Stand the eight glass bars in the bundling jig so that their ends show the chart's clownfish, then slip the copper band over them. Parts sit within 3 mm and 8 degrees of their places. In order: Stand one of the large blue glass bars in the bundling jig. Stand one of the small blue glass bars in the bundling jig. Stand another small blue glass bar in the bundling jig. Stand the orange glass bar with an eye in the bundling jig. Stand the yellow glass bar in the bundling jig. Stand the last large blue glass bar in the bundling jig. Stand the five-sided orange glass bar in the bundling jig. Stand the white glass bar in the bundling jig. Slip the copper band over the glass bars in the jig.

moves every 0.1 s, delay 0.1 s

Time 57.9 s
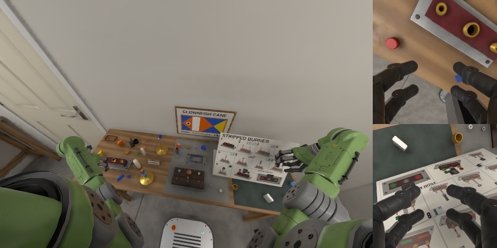C548 R621651317466594503412467535032t518474647i518523647m482523647r482477647e583598266 L371681326500600500593500537046t518531647i518469647m482469647r482531647e427623273

R523522470497472490500t500506499i500495498m500495498r500505498e496507494
R523522470497471490500t500500501i500505501m500505501r500495501e495510493 Le500499501
R523522471497471490500t500501501
R522521472498472490500
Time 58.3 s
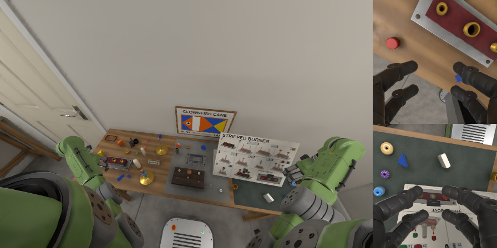C548 R632661304483598489402483495024t518478646i518517645m482517645r482483645e581602263 L371681326500600500593500537046t518531647i518469647m482469647r482531647e427623274

R520520473499474491500
R518517477500477492500
R515515481500480493500
R512512484500484494500
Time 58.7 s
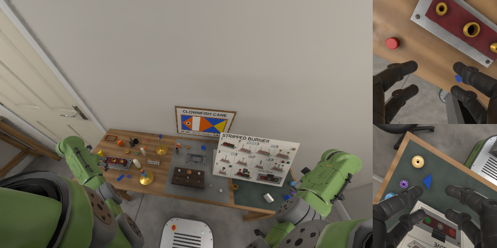C548 R641670292501599485410494458028t518477647i518521646m482521646r482479646e577607258 L371681326500600500593500537046t518531647i518469647m482469647r482531647e427623274

R509509488500488496500
R505504494
R501501497501499499500
R500500499
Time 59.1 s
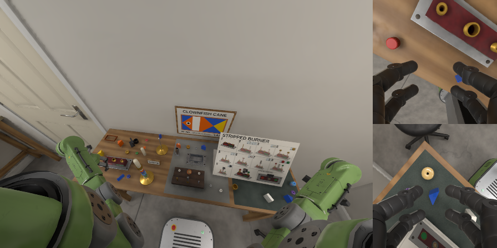C548 R645674288509599486418499442028t518478647i518521646m482521646r482479646e575610255 L371681326500600500593500537046t518531647i518469647m482469647r482531647e427623274

hold
Re500505501 Le500499500
hold
R500505499501500501500
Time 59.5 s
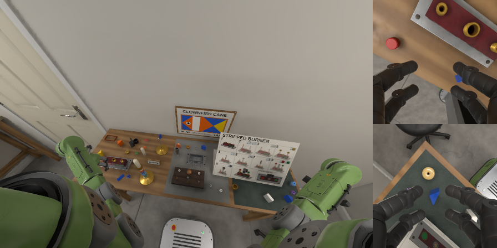C548 R645674287510599487418500442028t518478647i518521646m482521646r482479646e574611254 L371680326500600500593500537046t518531647i518469647m482469647r482531647e427622274

R501514500503501502500
R501524500506502504500
R501531500508503505500
R501532499508503505500
